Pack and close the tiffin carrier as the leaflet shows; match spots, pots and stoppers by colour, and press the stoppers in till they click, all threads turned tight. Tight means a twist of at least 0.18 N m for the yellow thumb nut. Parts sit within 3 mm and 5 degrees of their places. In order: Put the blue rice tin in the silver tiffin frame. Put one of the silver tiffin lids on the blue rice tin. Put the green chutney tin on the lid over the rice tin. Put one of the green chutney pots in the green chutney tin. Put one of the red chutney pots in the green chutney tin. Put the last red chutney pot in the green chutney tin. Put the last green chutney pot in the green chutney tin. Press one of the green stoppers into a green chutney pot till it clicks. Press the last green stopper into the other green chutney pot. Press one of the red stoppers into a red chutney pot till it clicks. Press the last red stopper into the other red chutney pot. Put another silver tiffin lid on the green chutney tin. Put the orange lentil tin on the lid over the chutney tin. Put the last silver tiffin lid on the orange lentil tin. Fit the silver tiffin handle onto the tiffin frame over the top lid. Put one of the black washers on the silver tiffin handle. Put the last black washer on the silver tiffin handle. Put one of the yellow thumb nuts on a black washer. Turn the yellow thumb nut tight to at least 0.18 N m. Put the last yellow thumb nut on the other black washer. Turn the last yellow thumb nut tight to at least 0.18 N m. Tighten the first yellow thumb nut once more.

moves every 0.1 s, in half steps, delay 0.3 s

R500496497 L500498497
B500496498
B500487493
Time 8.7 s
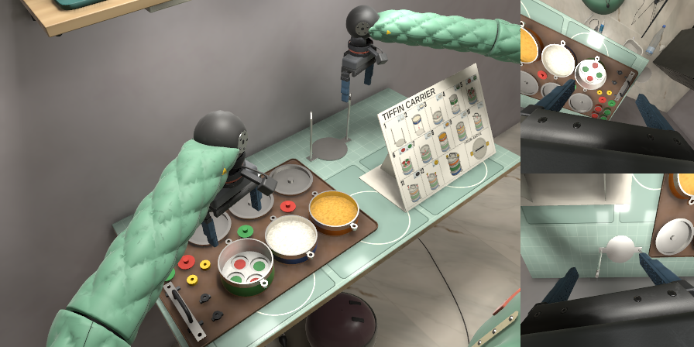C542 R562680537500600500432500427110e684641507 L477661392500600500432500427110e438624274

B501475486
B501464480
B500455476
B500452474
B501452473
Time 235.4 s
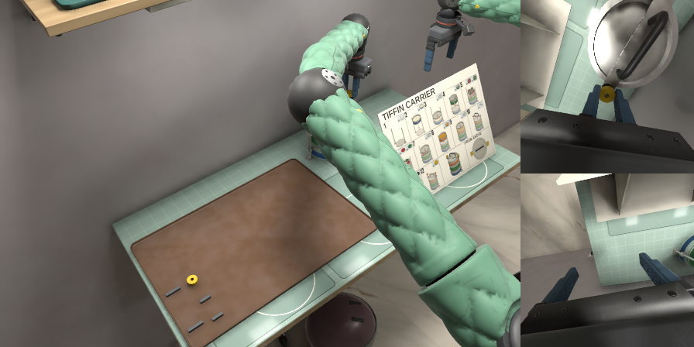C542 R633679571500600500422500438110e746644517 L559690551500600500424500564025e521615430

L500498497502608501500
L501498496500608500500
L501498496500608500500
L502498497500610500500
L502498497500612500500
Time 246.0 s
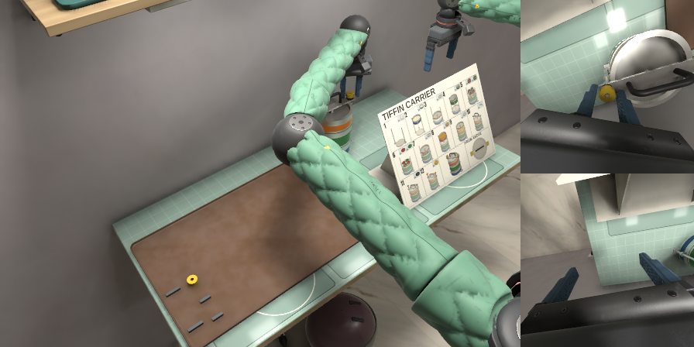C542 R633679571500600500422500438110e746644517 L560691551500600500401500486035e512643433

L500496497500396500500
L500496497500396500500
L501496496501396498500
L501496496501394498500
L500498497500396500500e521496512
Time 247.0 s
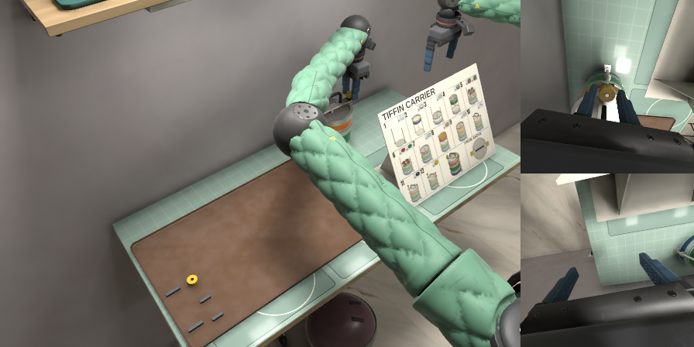C542 R633679571500600500422500438110e746644517 L560691551500600500556500417035e513635432

L498496496500390500500e522492511
L501494496500390500500
L502494497500392500500
L500496497500388500500
L500496497500386500500
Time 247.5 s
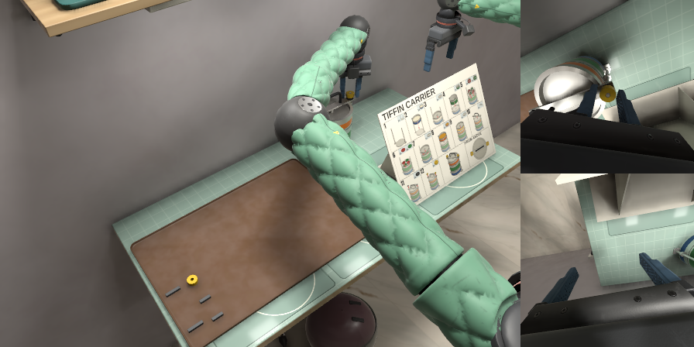C542 R633679571500600500422500438110e746645517 L560691551500600500600500507035e514631431

L498498496500386500500
L498498496500392500500
L500496497500392500500e525490510
L502496497500390500500
L502496497500388500500
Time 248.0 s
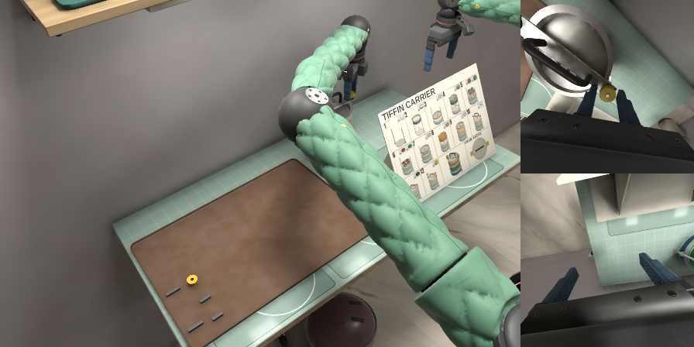C542 R633679571500600500422500438110e746645517 L560692551500600500541500591035e516626431

L500496497501400498465
L498496496500440500500
L498496496500482500500
hold
L500496497500512500500
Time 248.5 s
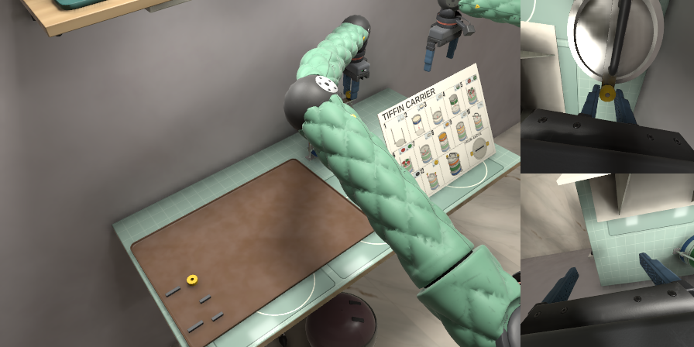C542 R634679571500600500422500438110e746644517 L560691551500600500449500586026e520619430

L500496497500552500500
L500496497500592500500
L500496497500608500500
L501496496500610500500
L501496496500612500500
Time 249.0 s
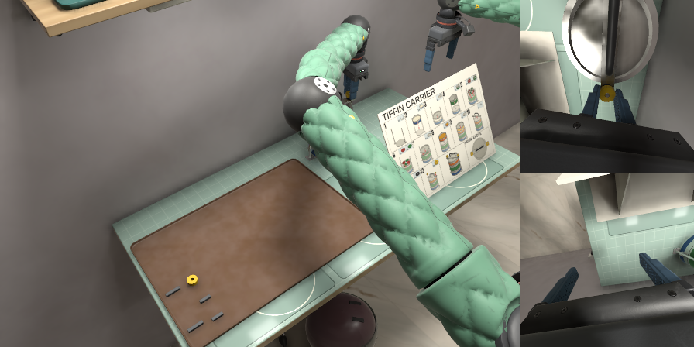C542 R633679571500600500422500438110e746644517 L560691551500600500461500592025e519620430

L501496496500610500500e508534516
L501496496500612500500
L501496496500612500500
L500496497500610500500
L500496497502610501500
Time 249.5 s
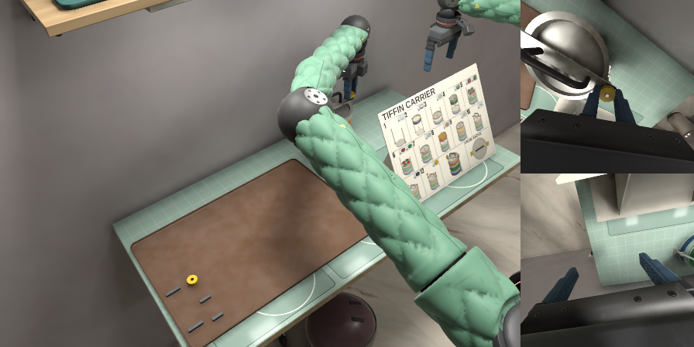C542 R633679571500600500422500438110e746644517 L560691551500600500569500573025e516626431

L501496496502610501500
L500496497500612500500
L500496497500610500500
L501496496500612500500e512524514
L501496496500610500500
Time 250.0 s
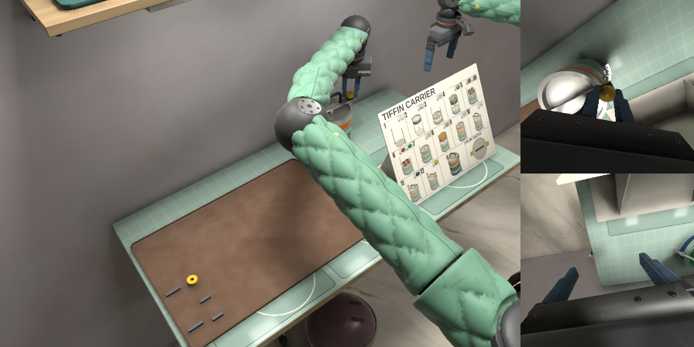C542 R633679571500600500422500438110e746645517 L560692551500600500597500477025e514632431

L500496497500612500500
L500496497500608500500
L500496497500608500500
L500496497500608500500
L500496497500606500500
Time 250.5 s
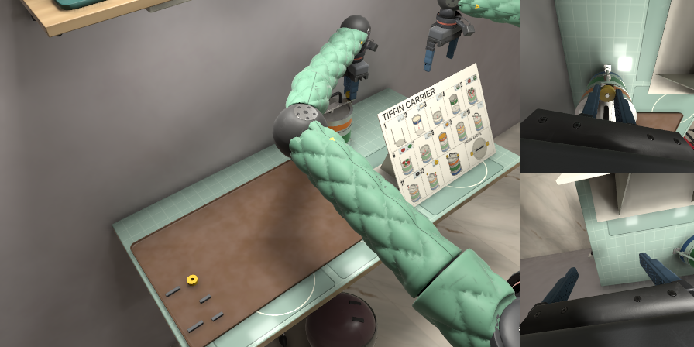C542 R633679571500600500422500438110e746644517 L560692551500600500528500404025e513636432

L500496497500606500500
L500496497500606500500
L500496497500608500500
L500496497500606500500
L500496497500606500500e516514512
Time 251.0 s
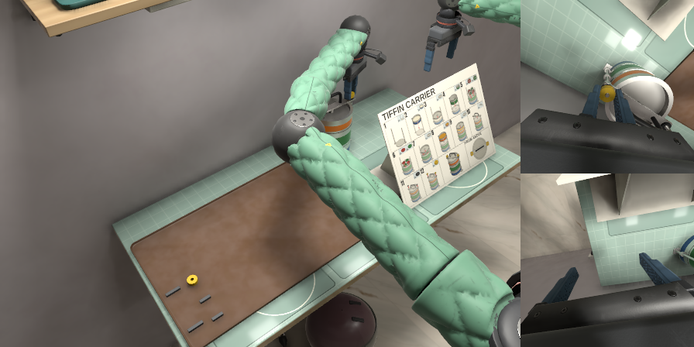C542 R633679571500600500422500438110e746644517 L560692551500600500434500425025e512640432

L500496497502604501500
L500496497502576501500
L500496497500536500500
hold
hold
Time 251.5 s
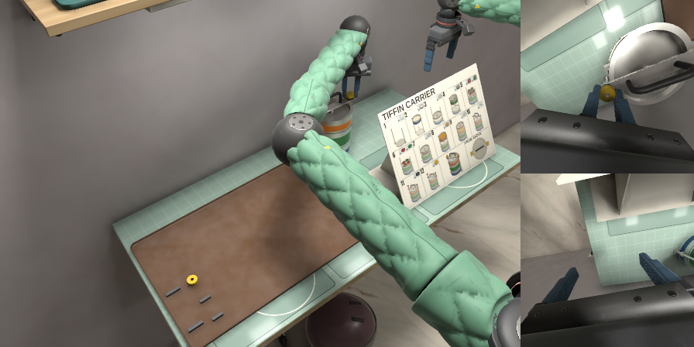C542 R633679571500600500422500438110e746645517 L560692551500600500401500513025e512642432

L500496497502498501510
hold
L500496497500500500500
L501496496
hold
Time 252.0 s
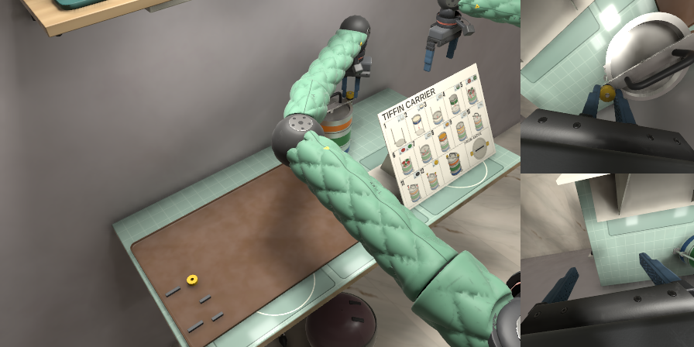C542 R633679571500600500422500438110e746644517 L560692551500600500402500522034e512643432

L501496496500472500500
L500498497500428500500
L500498497500402500500
L500496497500396500500
L501496496500392500500
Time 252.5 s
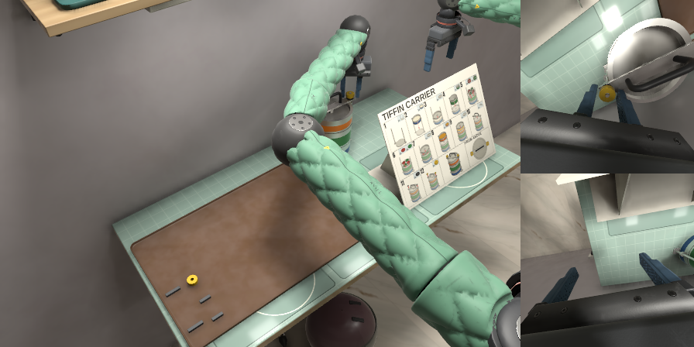C542 R633679571500600500422500438110e746645517 L560692551500600500400500506035e512643432

L501496496500394500500
L500496497501396498500
L500496497501394498500e516494509
L498496496500394500500
L501494496500392500500
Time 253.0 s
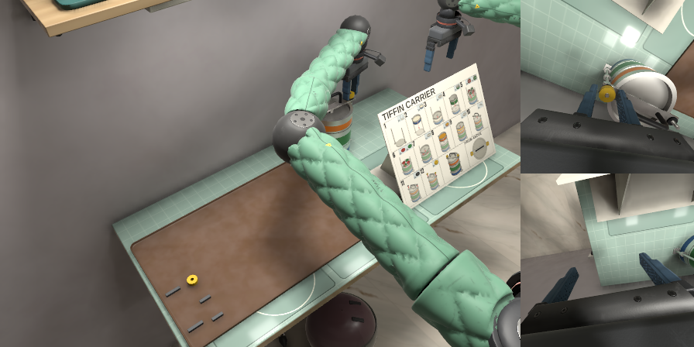C542 R633679571500600500422500438110e746645517 L560692551500600500441500420035e513641432

L501498496500394500500
L500496497500392500500
L500496497500390500500
L500496497500390500500
L500496497500390500500
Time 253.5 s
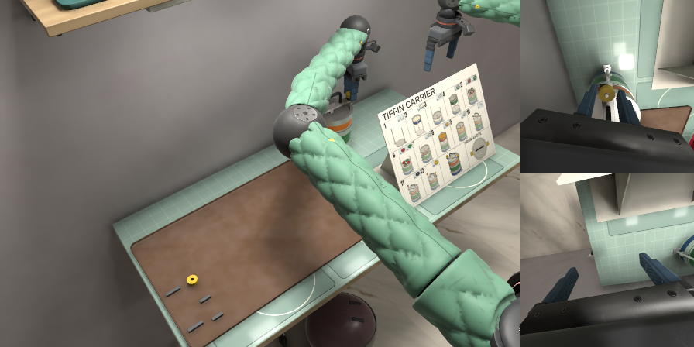C542 R633679571500600500422500438110e746644517 L560692551500600500537500407035e513637432

L501496496500390500500
L501496496502388501500
L500496497502388501500e520492510
L500496497501390498500
L500496497501388498500
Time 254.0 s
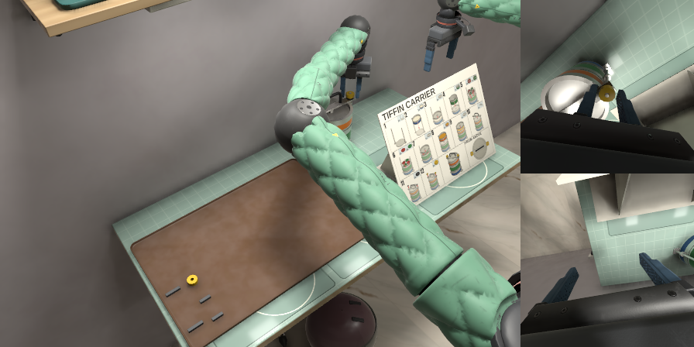C542 R633679571500600500422500438110e746644517 L560692551500600500599500486035e514633432

L498496496500388500500
L500496497500390500500
L501496496500390500500e525490513
L501496496500390500500
L500494497500388500500
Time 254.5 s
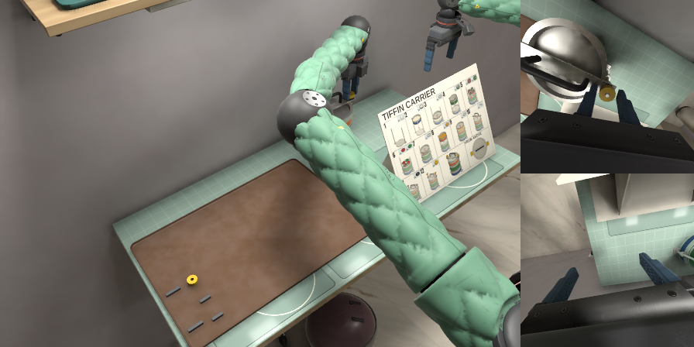C542 R633679571500600500422500438110e746644517 L560692551500600501560500580035e516627431

L500498497501388498500
L500496497501398498465
L499496494500442500500
hold
L500498497
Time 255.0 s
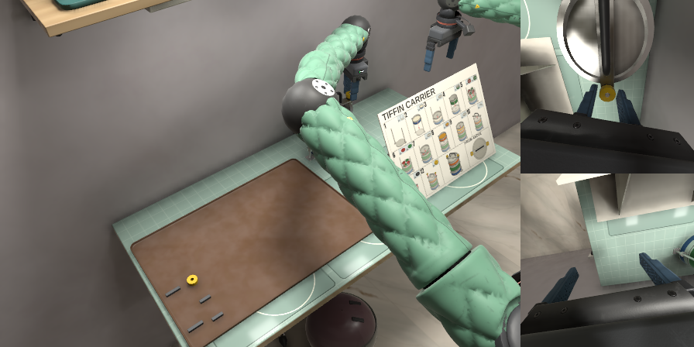C542 R633679571500600500422500438110e746644517 L560692551500600501469499595035e518621430

L500498497500512500500
L500498497500552500500
L500498497500592500500
L500498497500608500500e508538520
L500498497500610500500
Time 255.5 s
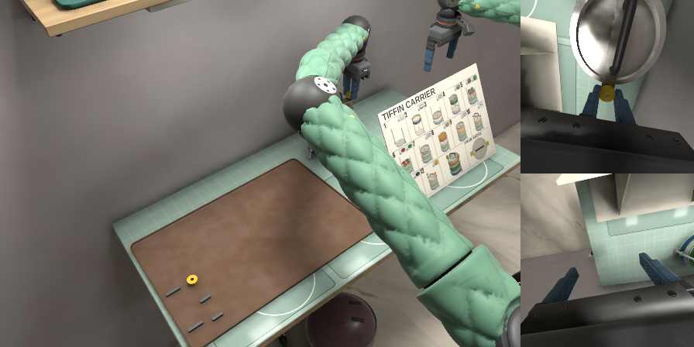C542 R633679571500600500422500438110e746644517 L560692551500600501454499589025e519619430

L500498497500612500500
L500498497500612500500
L500498497500610500500
L500498497502610501500
L500498497502610501500
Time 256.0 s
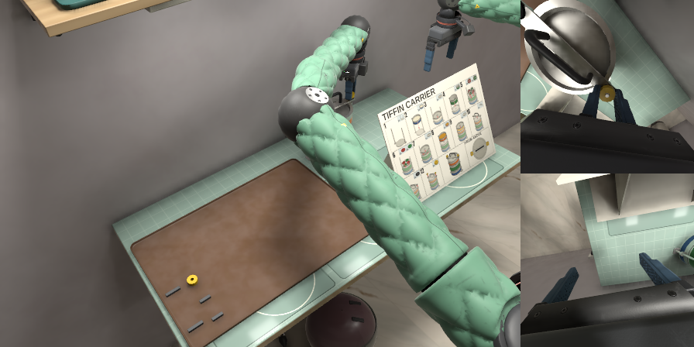C542 R633679571500600500422500438110e746645517 L560692551500600500552499585025e516625431

L500498497502610501500
L500498497502608501500
L500498497502610501500
L500498497502612501500e512522514
L500498497502610501500
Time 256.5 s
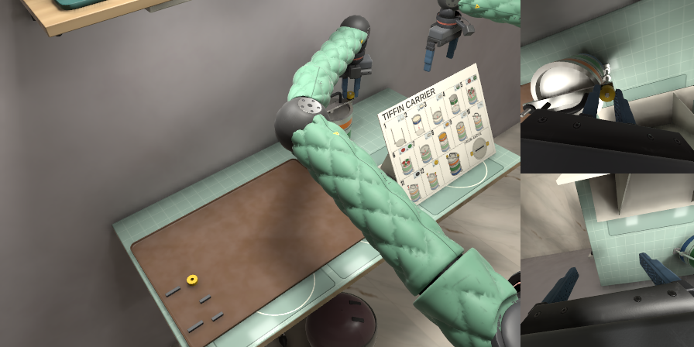C542 R633679571500600500422500438110e746645517 L560692551501600500600499508025e514632431

L500498497502610501500
L498498496502610501500
L500498497502610501500
L500498497502610501500
L500498497502610501500
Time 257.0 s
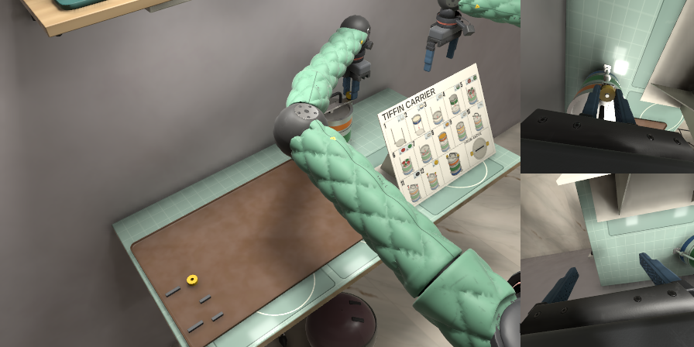C542 R633679571500600500422500438110e746644517 L560692551500600500547500412025e514636432

L500498497500610500500
L500498497500606500500
L500498497501602498500
L500496497500492500500
hold
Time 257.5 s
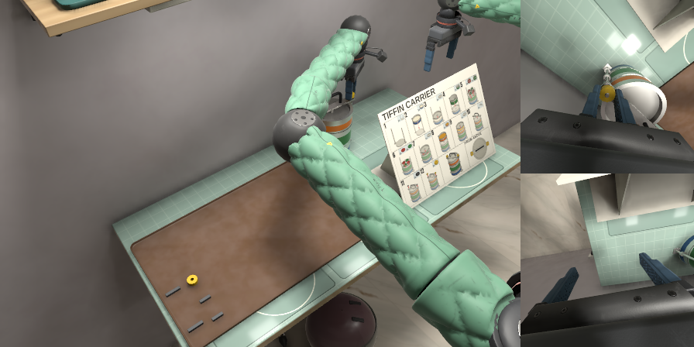C542 R633679571500600500422500438110e746644517 L560692551500600500449500414025e513640432

L501496496
hold
hold
L501496496500496500510
hold
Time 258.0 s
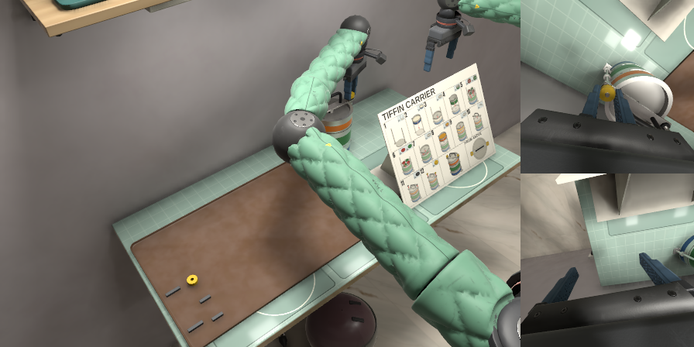C542 R633679571500600500422500438110e746644517 L560692551500600500443500418025e513641432

hold
hold
hold
L499476494
L497448493500498500500
L483430476500488500500
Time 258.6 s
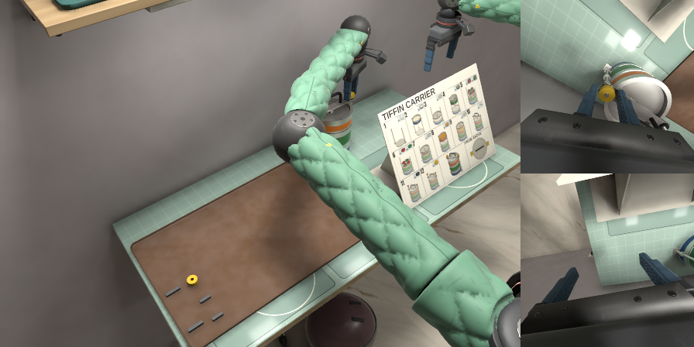C542 R633679571500600500422500438110e746644517 L560692551500600500444500417035e513640432

L465434453500478500500
L445454433501470498500
L436482422501464498500
L434502418500462500500
L434508418500460500507e437500437
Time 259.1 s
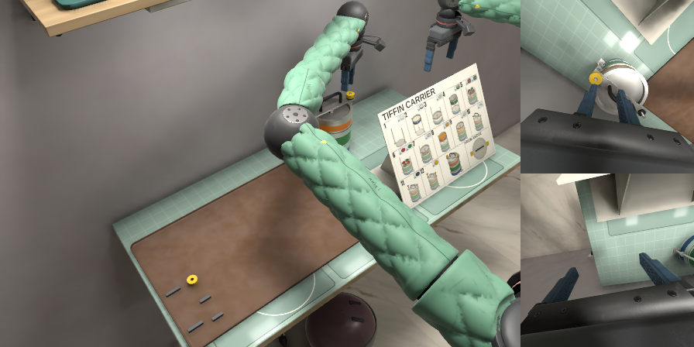C542 R633679571500600500422500438110e746644517 L555678544500600500454500411035e508634428

L435510419498462499500
L433510415498460499500
L433516415500460500500
L434518418500462500500
L434522418498462499500
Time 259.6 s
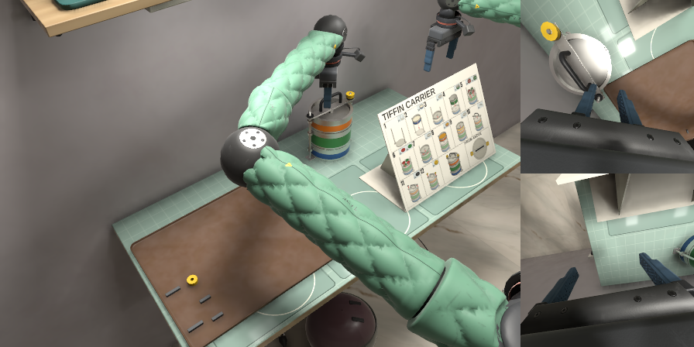C542 R634679571500600500422500438110e746645517 L537680522500600500489500401042e488631407

L437522420498462499500
L435524419498462499500e460512432
L437524420500462500500
L437522420500462500500
L434524418500462500500
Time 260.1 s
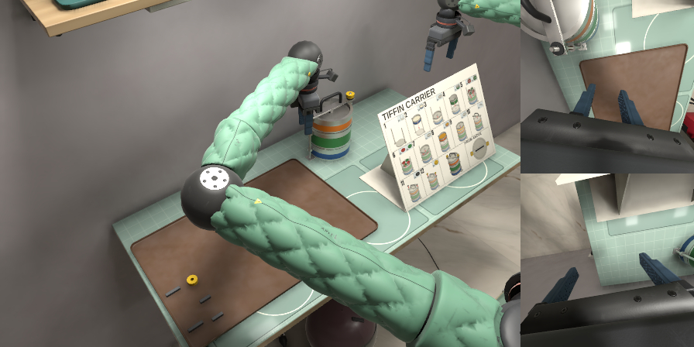C542 R633679571500600500422500438110e746645517 L518686500500600500526500403042e472634384

L434524418500462500500
L435524419498462499500e473518424
L435524419498462499500e478514425
L435524419500462500500e481516424
L435524419499462502500
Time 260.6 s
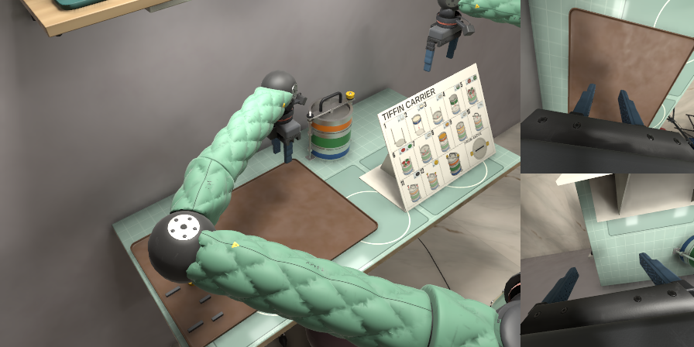C542 R633679571500600500422500438110e746645517 L501693478500600501559501419042e461637360

L435524419499462502500
L434524418500462500500
L434524418500462500500e492522423
L435524419500462500500e495520425
L439524421500464500500e498518427
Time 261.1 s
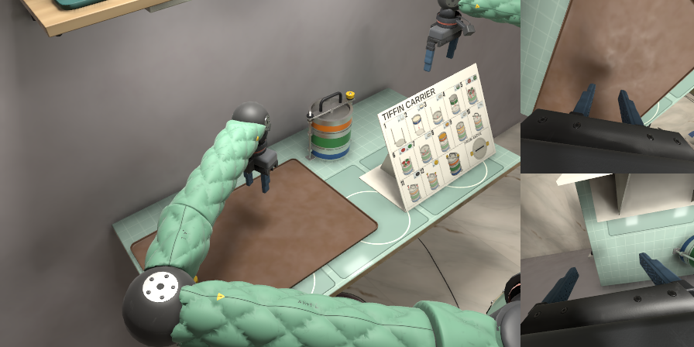C542 R633679571500600500422500438110e746645517 L483700457499600500584501445042e456641335

L435526419498462499500
L434524418500462500500
L434524420500462500500
L434524420500462500500
L439524421500464500500e510516438
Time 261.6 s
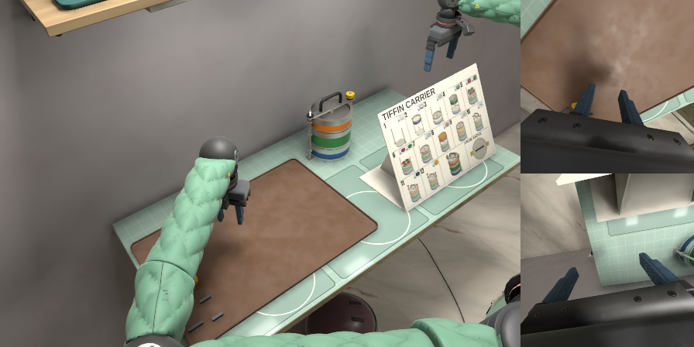C542 R633679571500600500422500438110e746645517 L465708435500600500598500479042e455646311

L439528421500464500500e512516439
L446534434500468500500e510516455
L457544447499474502500
L475538470499486502500
L491530486500494500500
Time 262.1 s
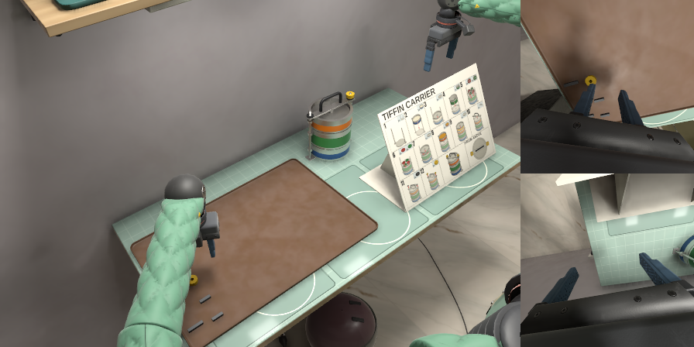C542 R633679571500600500422500438110e746645517 L448716414500600501599500514042e458652289

L499518494
hold
hold
hold
hold
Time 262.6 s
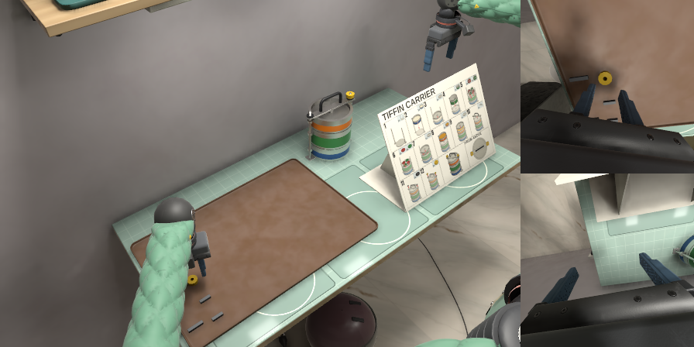C542 R633679571500600500422500438110e746645517 L443725408500600500597500524042e459656283

L503496500
L505498504
hold
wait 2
L492512504
L482528512500502500500
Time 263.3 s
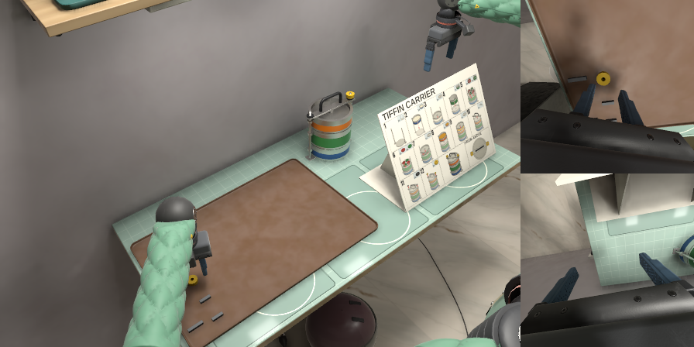C542 R633679571500600500422500438110e746645517 L443725409500600500597500524042e459656283

L484534508
L492532504500502500500
L497522500
L501510498
L502504497
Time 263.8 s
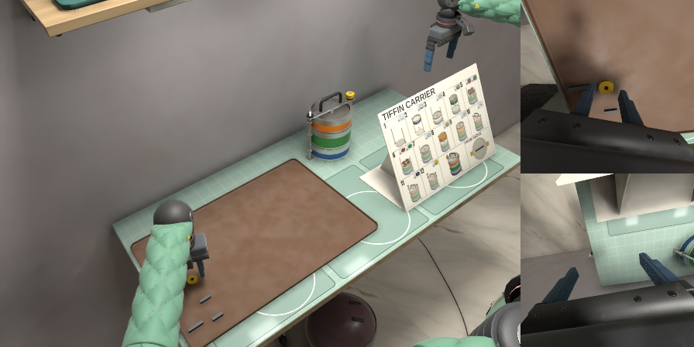C542 R633679571500600500422500438110e746645517 L440730410500600500597500523042e458657286

L501502498502500501460
L500502500502500501460
L501500498500500500466
hold
hold
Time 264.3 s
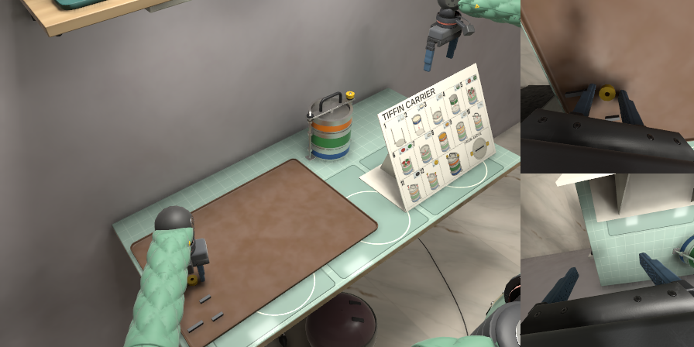C542 R633679571500600500422500438110e746645517 L440734411500600500598500522034e458658286

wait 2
L507472507500496500500
L518446520500488500500
L536438543500476500500e489474549
L549444565500464500500
L557448578500458500500
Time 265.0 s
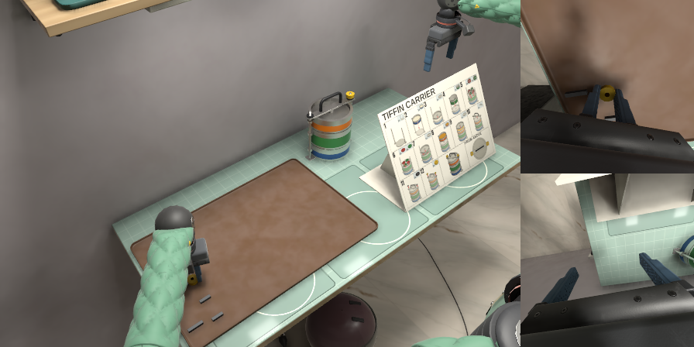C542 R633679571500600500422500438110e746645517 L440734411500600500597500523025e458658287

L562454582500454500500
L561456579500456500500e489476593
L561456579500456500500e493470599
L560456581501454498500e497470596
L562458582501454498500
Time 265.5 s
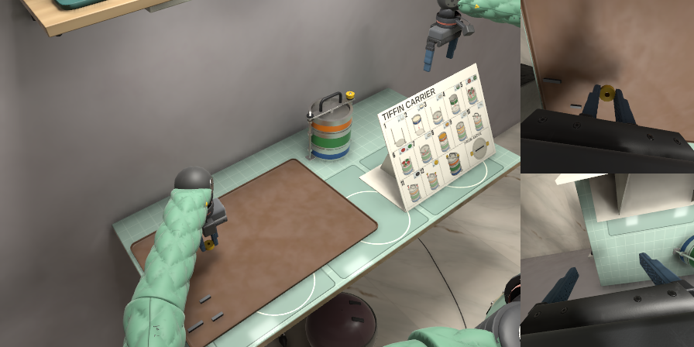C542 R633679571500600500422500438110e746645517 L453718429500600500584500554025e455652302

L560458581500456500500
L560458578500456500500
L560458578502454501500
L560458578502454501500e516470601
L560458578501456498500e521470601
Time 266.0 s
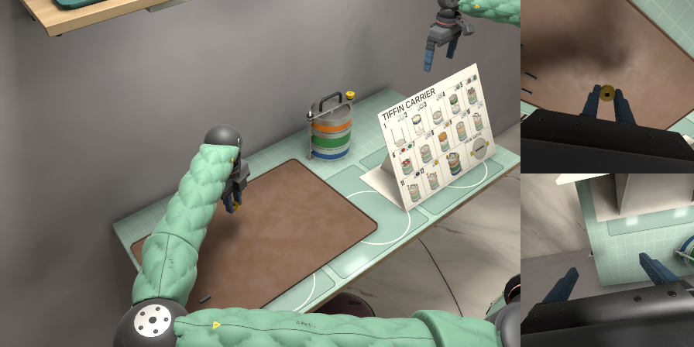C542 R633679571500600500422500438110e746645517 L470707452500600500554500584025e455643326

L560454581501454498500e525472602
L561458579500454500500e529474603
L559458579502456501500
L560456581503456500500
L561456579501454498500
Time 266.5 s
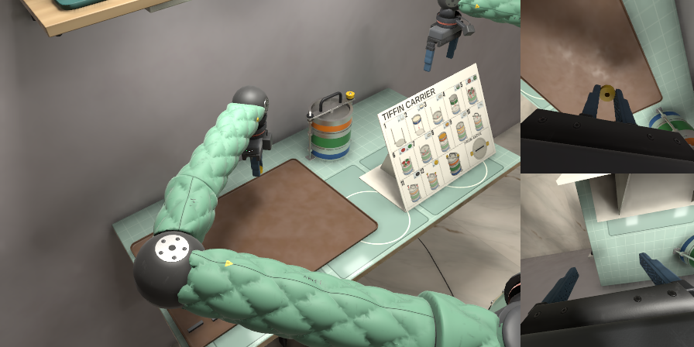C542 R633679571500600500422500438110e746645517 L487696474500600500513500599025e459635350

L560456578500454500500
L560458578502456501500
L558458577502456501500e555476594
L560456578501454498500e563474597
L560456578501456498500
